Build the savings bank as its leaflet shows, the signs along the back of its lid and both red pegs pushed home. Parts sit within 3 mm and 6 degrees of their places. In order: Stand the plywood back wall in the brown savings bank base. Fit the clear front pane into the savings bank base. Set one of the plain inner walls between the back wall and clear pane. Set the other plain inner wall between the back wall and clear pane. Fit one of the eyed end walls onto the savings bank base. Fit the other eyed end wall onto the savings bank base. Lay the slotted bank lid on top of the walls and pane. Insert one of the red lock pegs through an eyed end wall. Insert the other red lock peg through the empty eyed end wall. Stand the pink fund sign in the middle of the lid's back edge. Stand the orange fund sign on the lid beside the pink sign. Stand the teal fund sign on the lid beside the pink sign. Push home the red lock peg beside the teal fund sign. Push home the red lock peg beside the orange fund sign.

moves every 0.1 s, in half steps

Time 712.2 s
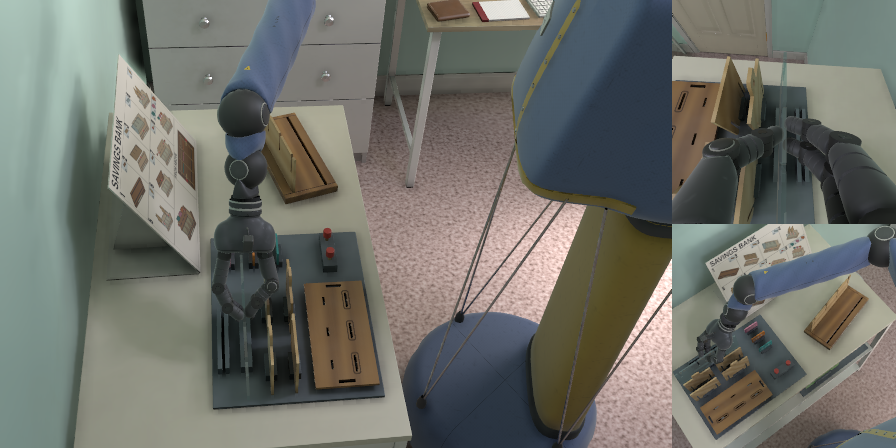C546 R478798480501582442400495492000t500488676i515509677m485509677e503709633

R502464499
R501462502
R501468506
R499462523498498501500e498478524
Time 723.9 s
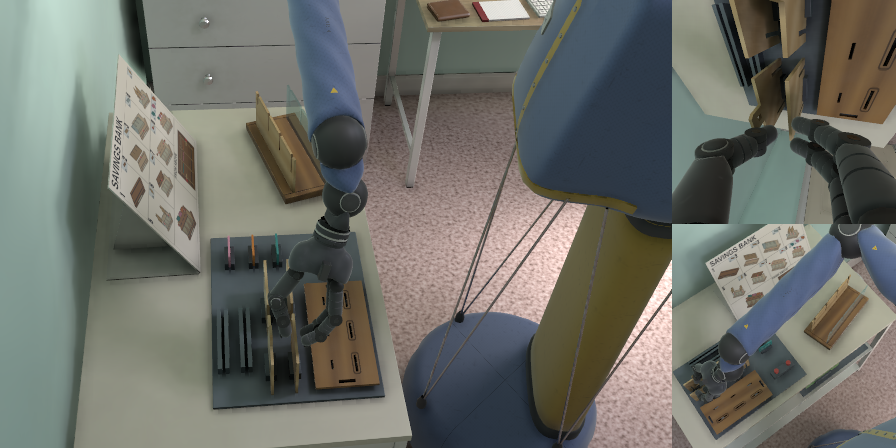C546 R503790463473585455596529497017t500480677i515519678m485519678e500678601

R503498498
hold
hold
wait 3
R501498502
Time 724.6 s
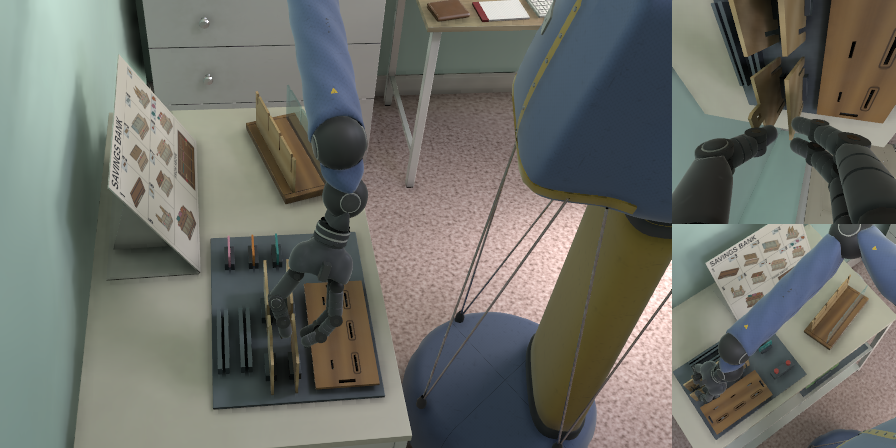C546 R503790463473585455596529497017t500480677i515519678m485519678e500679601

R502498503
hold
hold
hold
R502512499
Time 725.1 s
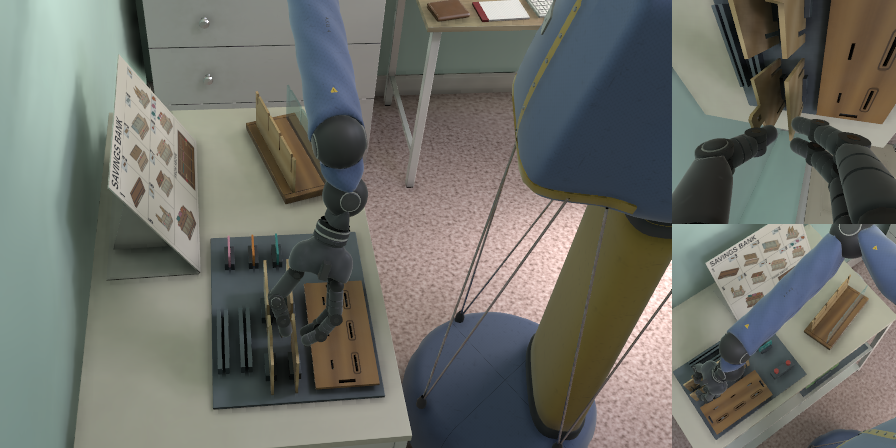C546 R503790463473585455596529497017t500480677i515519678m485519678e500679601

R503526498
R503532498e503520494
R502530499
R500526500
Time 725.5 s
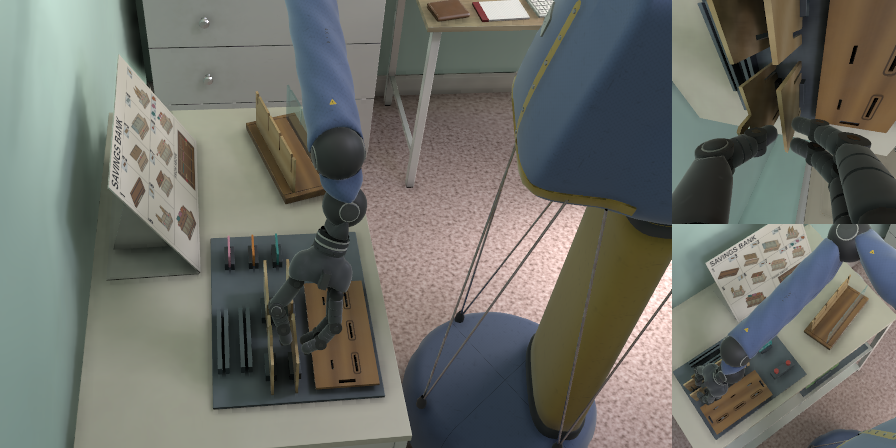C546 R504797463473585455596529497017t500480677i515519678m485519678e500682600

R500518500
hold
hold
R502498499
